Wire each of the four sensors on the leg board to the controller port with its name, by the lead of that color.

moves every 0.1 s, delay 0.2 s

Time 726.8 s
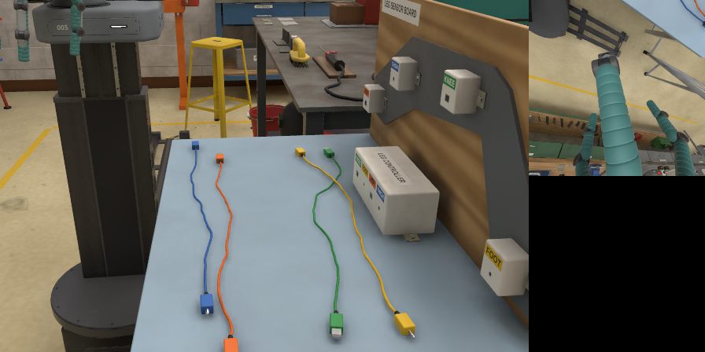C524 R401541470489599492595509470128e385448525

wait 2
R500501499500501500500
R499502498499502500500
R498503497498504500500
R498504496497506499500
R497505494496507499500
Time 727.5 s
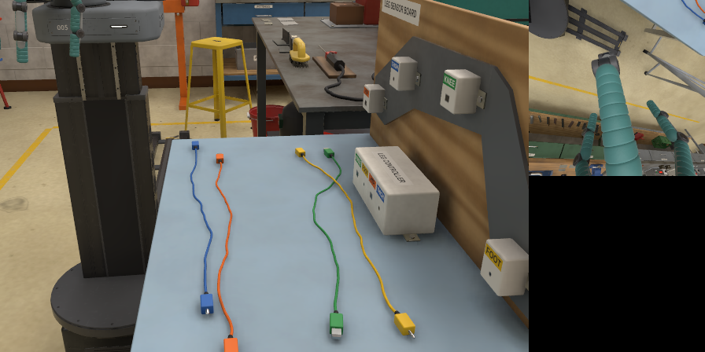C524 R401542469488599491594508467128e385449525

R497507493496508499500
R497508492495510499500
R497509491494512498500e495504499
R497509491494513497500e493505499
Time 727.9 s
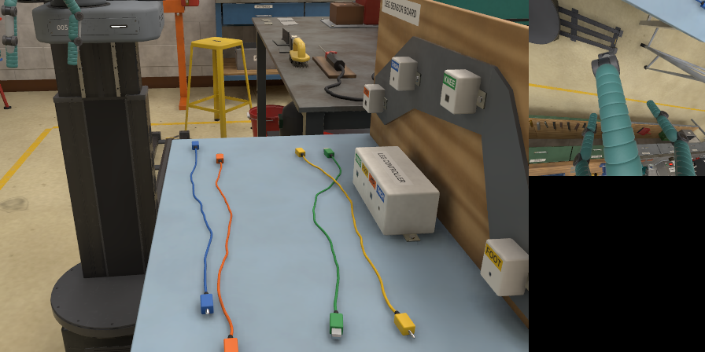C524 R399545466488598486589504454128e385449525

R496510491493514496500e494504499
R498511490493515495500e495502500
R500511490492516494500e495504500
R500512490492517493500e494505500
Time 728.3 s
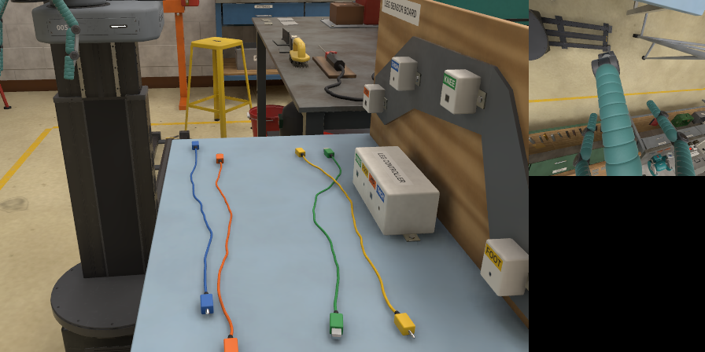C524 R398549461490597479577494436128e383451524

R500512491492517492500e494504500
R501513492492518491500e495504500
R503514493493519489500e494505500
R505514494493520487500e493506501
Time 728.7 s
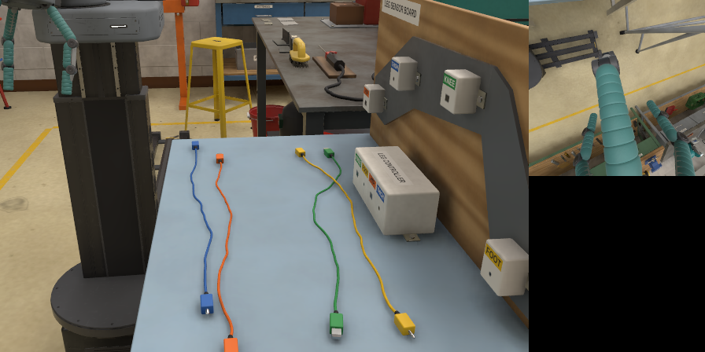C524 R398555457494595469556478420128e380453524

R506514497494520486500
R508513499495520484500
R510513501496521483500
R512513502497521482500
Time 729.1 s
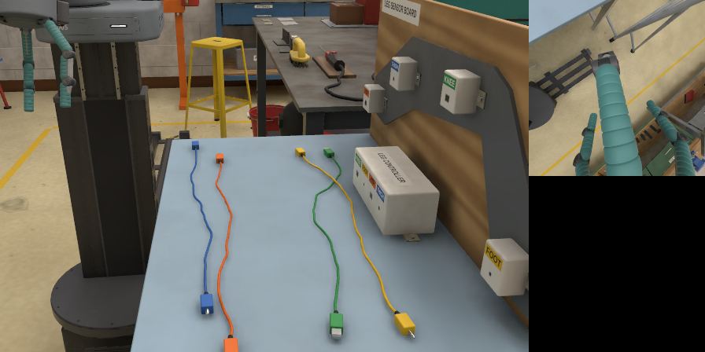C524 R401561456502592461523462410128e378456524

R514513505498521480500
R514513508500520479500
R515512512502520478500e495504503
R517511514503520478500e496504502
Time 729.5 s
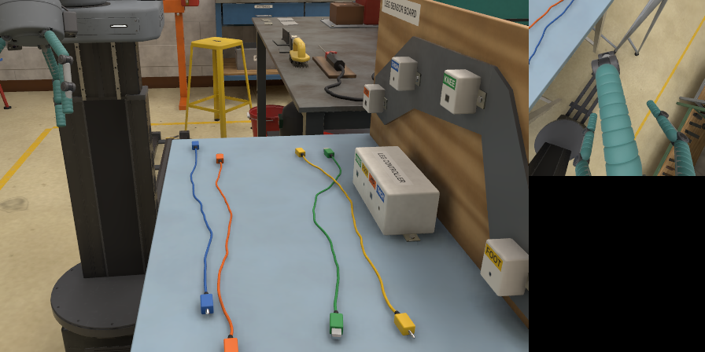C524 R407567457515588456482459411128e376459526

R519512517505519477500e498505502
R518510520507519477500e498506502
R519510523509518477500e498507503
R519508525511517478500e498507504
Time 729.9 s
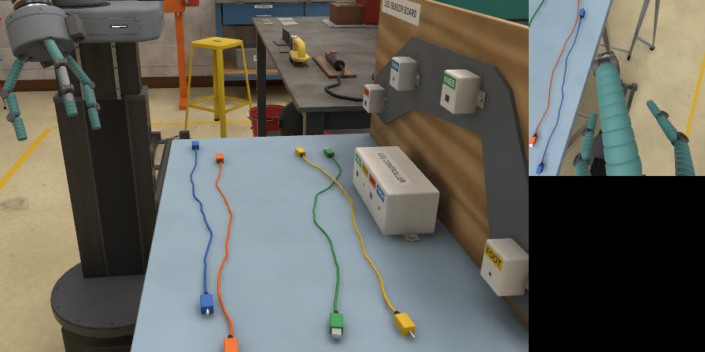C524 R413571463529584454449473418128e374461527

R518507526512516478500e497506503
R518506527513515478500
R517504528514515479500
R517503529516514480500
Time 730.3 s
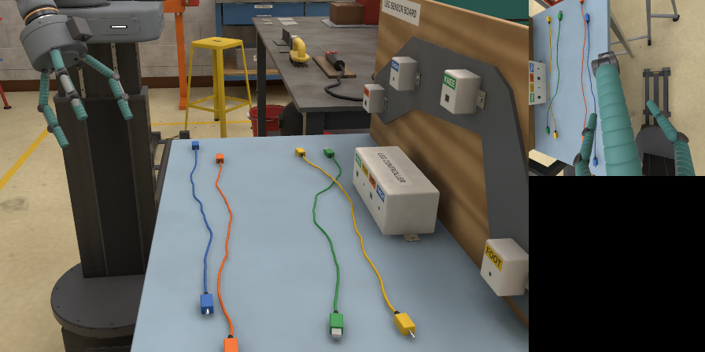C524 R422574475547578458424512436128e374465530

R516503529517512481500e496511510
R515502528516511483500
R513499530516510484500e498508507
R513499528517510485500e499506506
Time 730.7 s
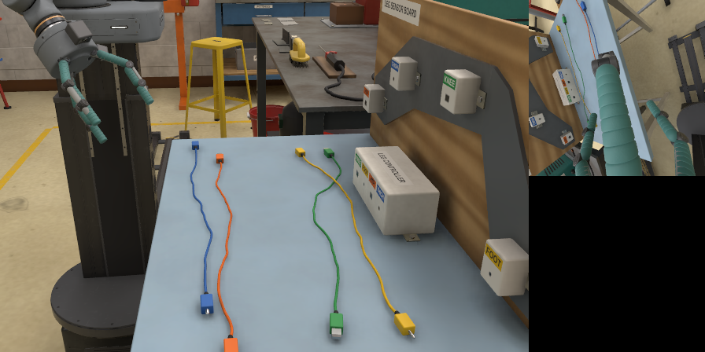C524 R429575488560572465421546459128e373468533

R512499526516509486500e499507506
R510498525515507487500e499507502
R508498524515506489500e499505502
R508498521514506490500e500505503
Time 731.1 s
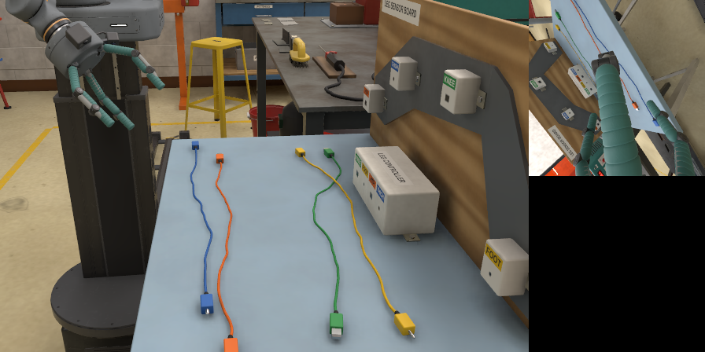C524 R435574500571565472430569484128e373471535

R507498519512505491500e500506502
R505498518511504493500e500503502
R504498515509503494500e500502502
R504498511507502495500e500502501
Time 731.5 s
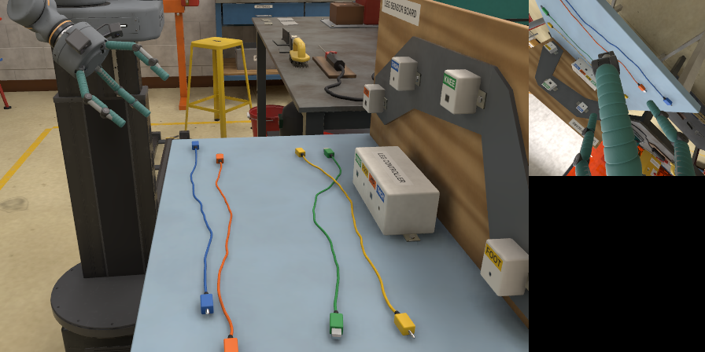C524 R438574508577560478439579504128e373472537

R503499509506501497500e500502500
R502499506504501498500e500501501
hold
R500499501501500499500
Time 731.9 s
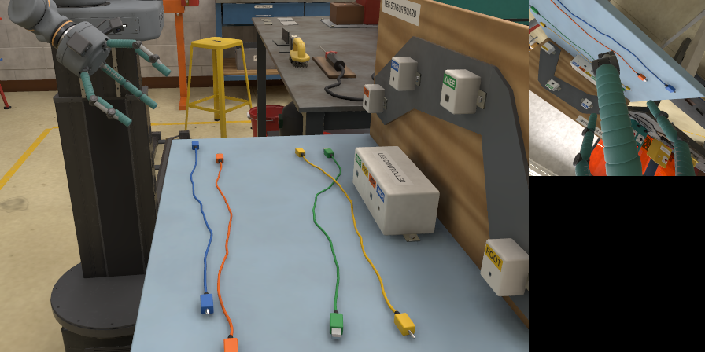C524 R439573512579558481444582513128e374473538

R500500500
hold
hold
B500500501
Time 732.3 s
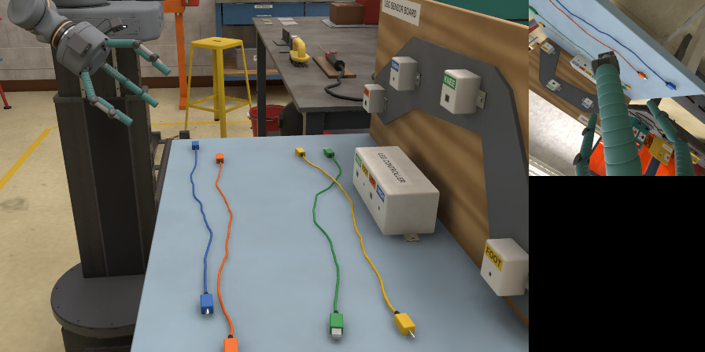C524 R439573513580557481444582514128e373473537

B503500505
B507500511
B512500519
B516499526
B520498533
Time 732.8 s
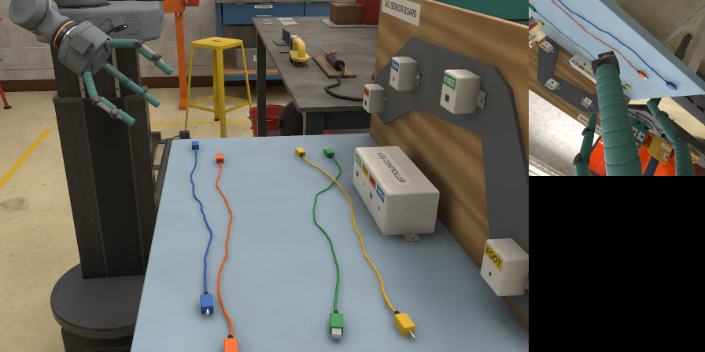C524 R441573513580557482444582513128e375473536

B525498539
B530497546
B534495552
B538493558
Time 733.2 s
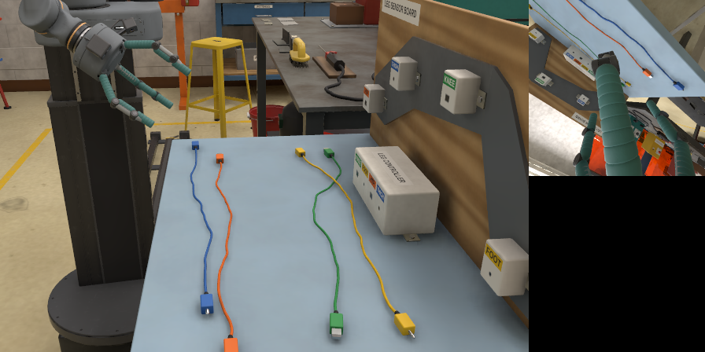C524 R453573510582557491443582506128e386473524

B542491562
B546488567
B548484571
B551480575
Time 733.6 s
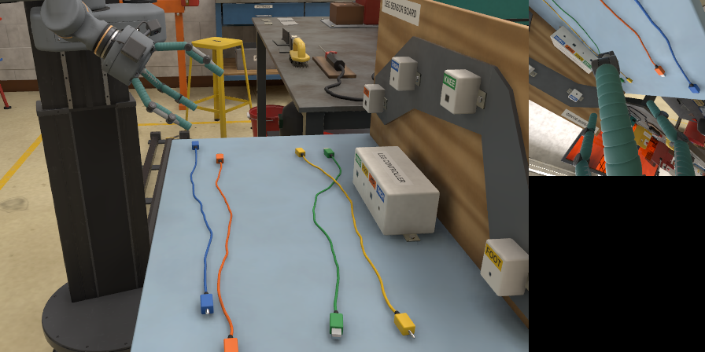C524 R470573507582557506443582496128e402473508

B552477577
B553472579
B553468581
B552464583
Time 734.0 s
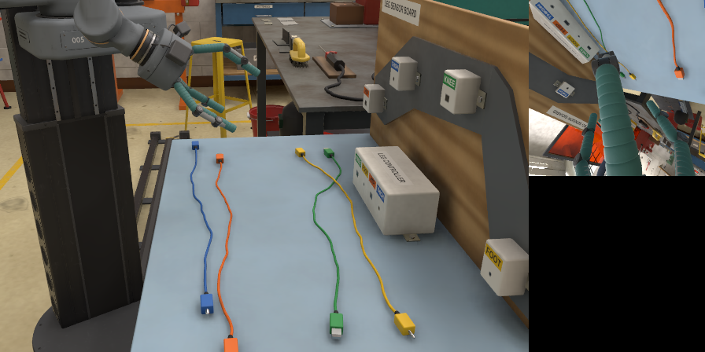C524 R485573505579557523445582484128e416473495

B550461584
B547458583
B543456582
B540455581
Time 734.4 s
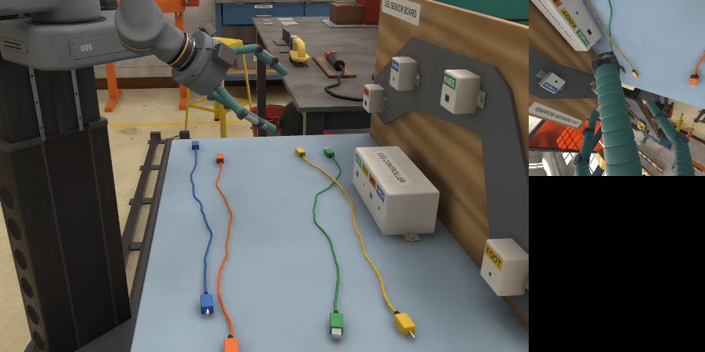C524 R499573505570557542450582471128e435473478

B535454579
B530454576
B526455573
B521458569
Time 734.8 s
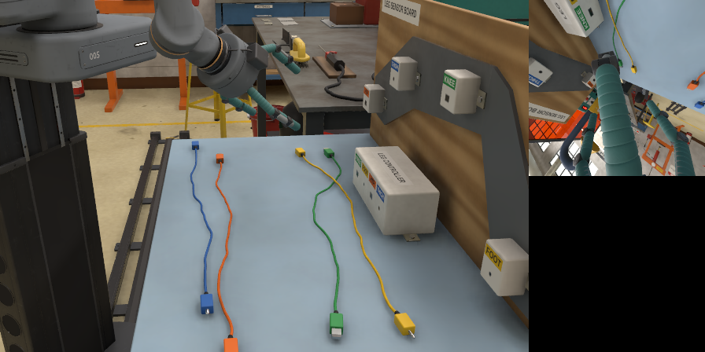C524 R506573508558557558459582460128e450473465

B517461564
B514463559
B510467554
B508471549
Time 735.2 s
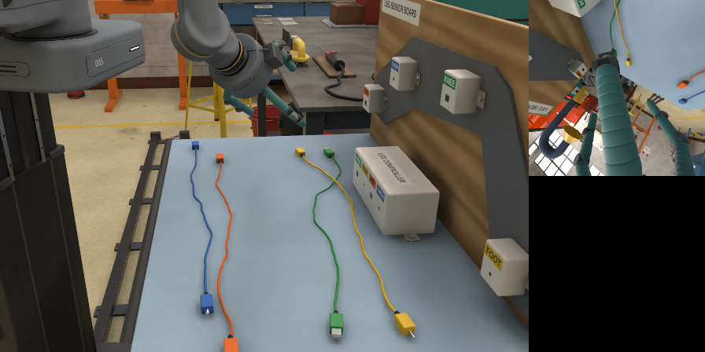C524 R505573512544557569469582452128e459473458

B506476542
B504479536
B503483529
B502487522
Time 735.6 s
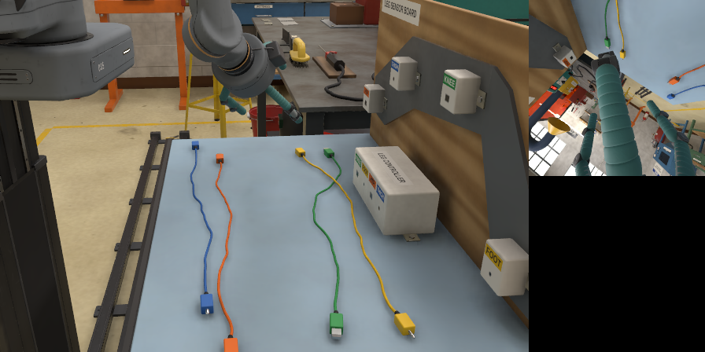C524 R501573516532557575477582448128e465473455

B501492515
B500496508
hold
hold
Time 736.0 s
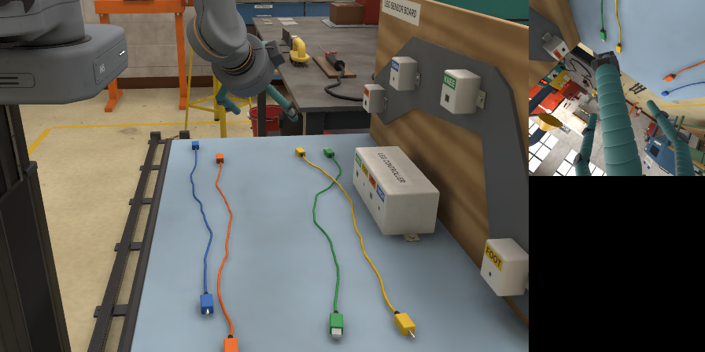C524 R498573517528557577480582446128e466473455

hold
hold
hold
R503503502500496500460
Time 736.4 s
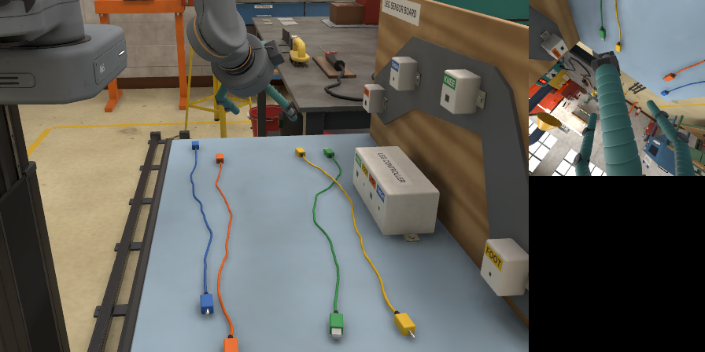C524 R498573518528557577480582446128e466473455

R507508503501492500460
R516514506501488500460
R523518508501486500460
R527522508501485500460
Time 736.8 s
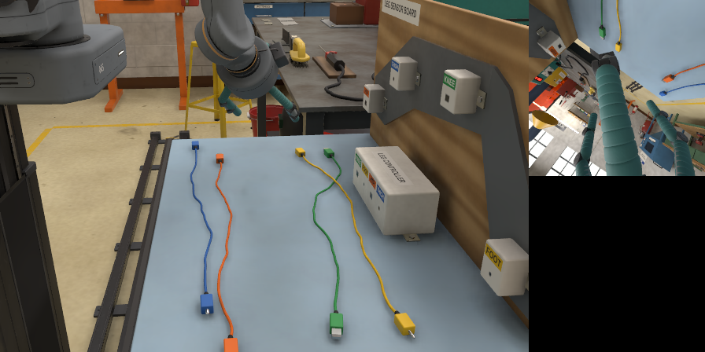C524 R500575519521557580485582445122e474478454

R527524507501484499460
R526526507501484499460
R525527506501485500460
R523529506500486500460
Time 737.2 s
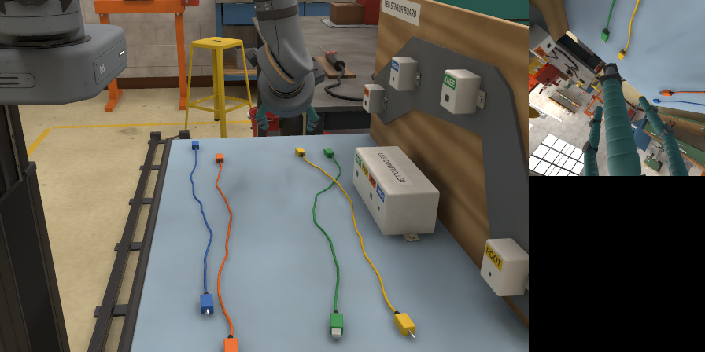C524 R510584522504555583497583445092e488488454

R520530506500486499460
R512524505500489499468
R506516503500493499500
R502508503500497499500
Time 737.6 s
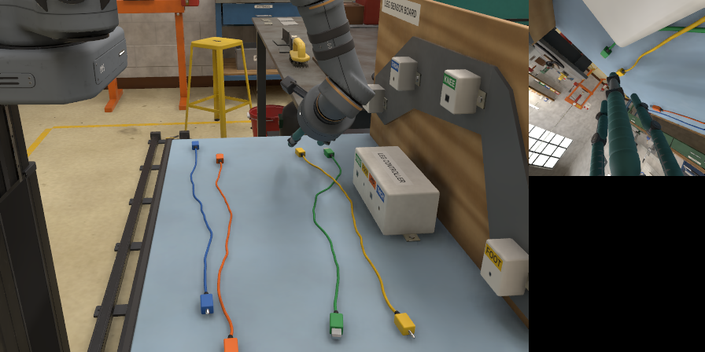C524 R521598525482554582511584447051e505509457

R500504503e498506502
R499502502
hold
hold
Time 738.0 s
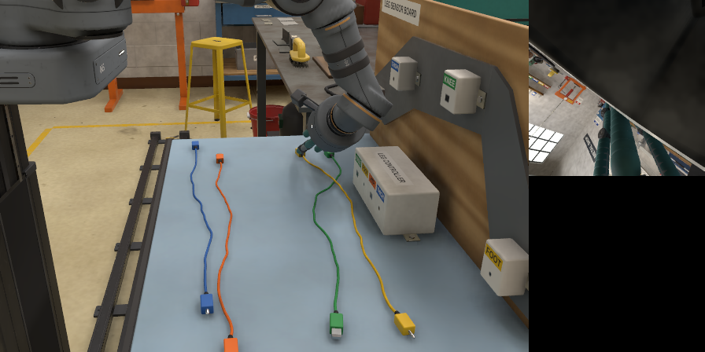C524 R521601526478554581514584448033e505513458

hold
hold
R498505510500499500500
R495511520
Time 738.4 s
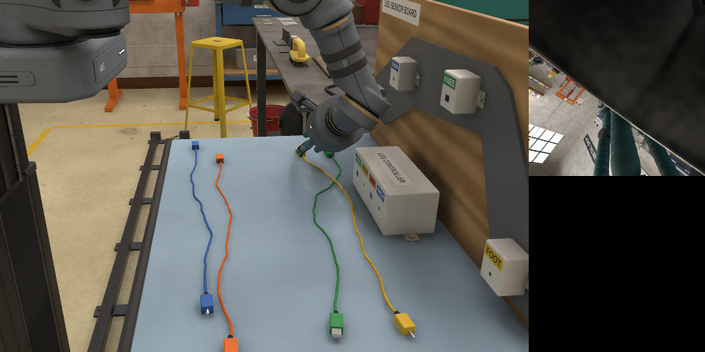C524 R521601527478554581514584448033e505513458

R494513523
R495511518500500499492
R496508511
R498506506500500500468
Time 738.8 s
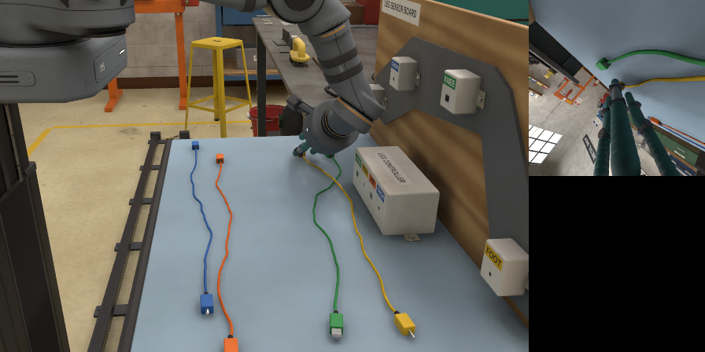C524 R519606535478554581515584448032e505517465

R499504504
R500504502
hold
hold
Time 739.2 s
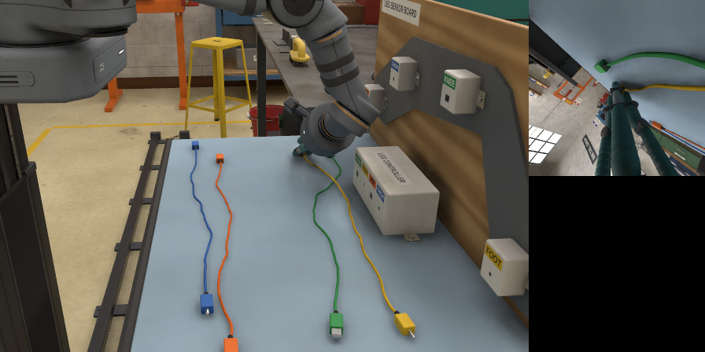C524 R519607537478554581515584448021e505518467

hold
R500503501
R500500501
R500495500500501500500
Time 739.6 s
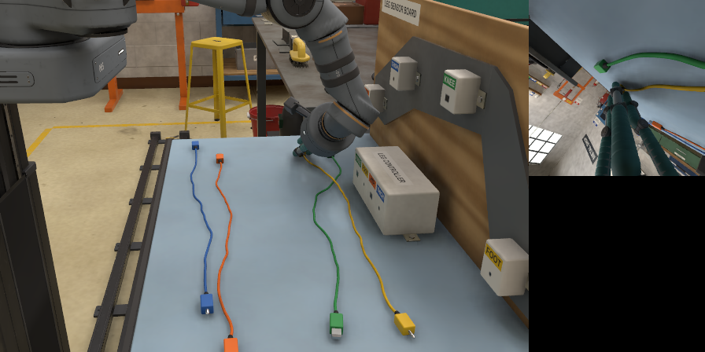C524 R519607537477554581515584448020e505518467

R503487498500505500500e494487494
R506480494500509500500
R508478489500513500500
R511480485501517500500
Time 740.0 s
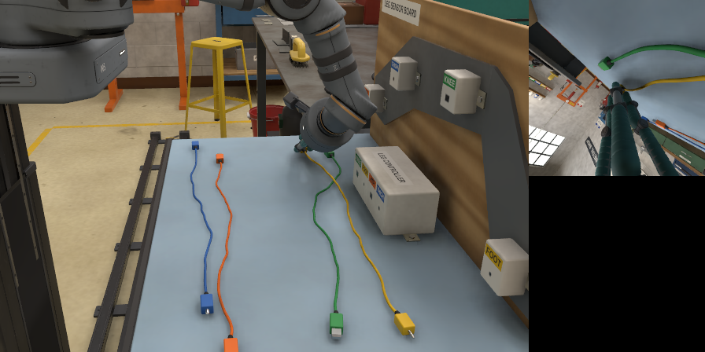C524 R520603536484554582511584447020e503512465

R512485482501519500500
R512488479500519500500
R511490478500518500500e481487485
R510492477500519500500
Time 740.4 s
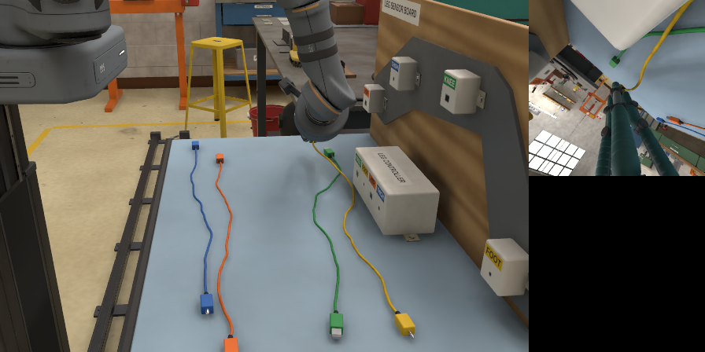C524 R524596529504554584498584446020e498504459

R509493475500519500500
R507495474500519500500
R506497474501519500500
R504498474501519500500
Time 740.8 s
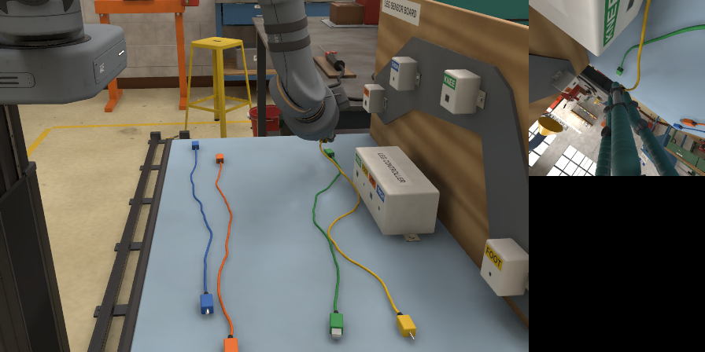C524 R528592518528554579483584449020e489498454

R502499473500519500500
R500500473500519500500
R499501474500519500500
R498501474500519500500e479499505
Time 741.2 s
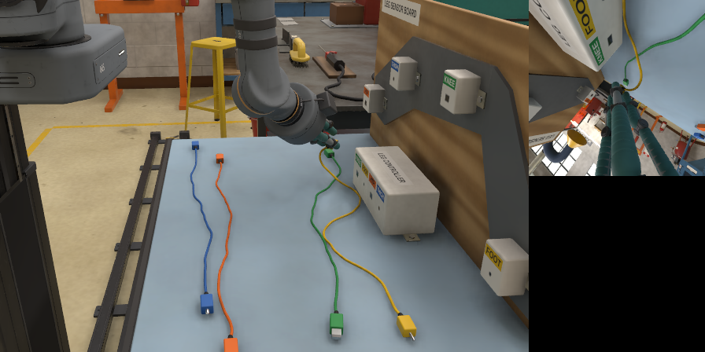C524 R529592505552553567467584458020e479495452

R496502473500519500500e478500506
R494503473500519500500
R494504474500520500500
R494505475500520500500
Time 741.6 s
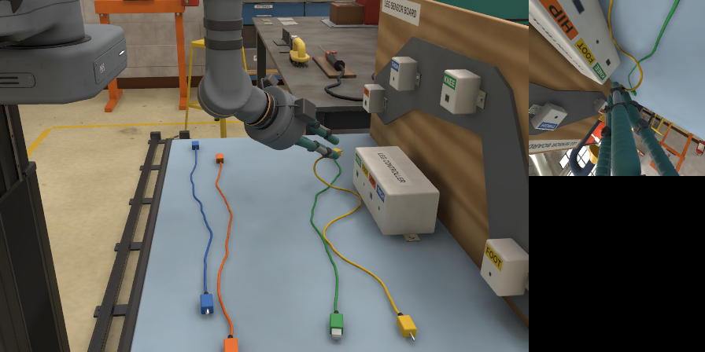C524 R527592493569553549456585469020e470495454

R493506475500519500500
R494508476499519500500
R499512478499520500500
R505514482500519500500
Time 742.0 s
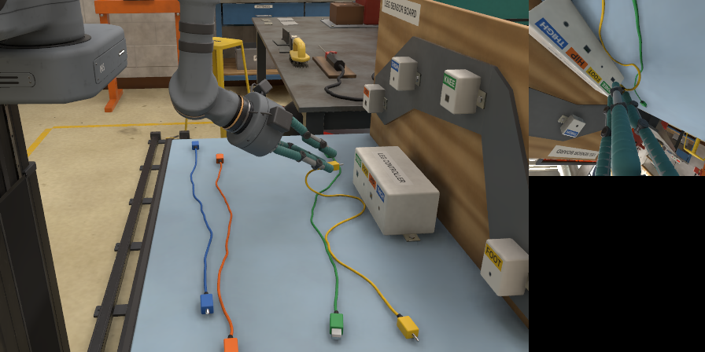C524 R524595484579554530450584481020e465496459

R508512489500515500500
R508507497500510500500
R508503500500506500500
R509501501
